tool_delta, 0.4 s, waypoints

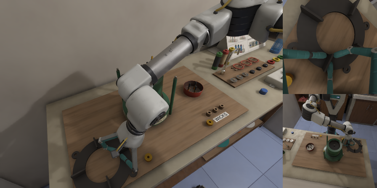R -111 518 221, -40 92 1, -44 -20 88, 21, tips 0 -16 167, 15 8 168, -15 9 167. Camera 1322, -3 69 72, 100 5 0

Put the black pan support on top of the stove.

R498499503500500500495t500503501i496498500m502498501
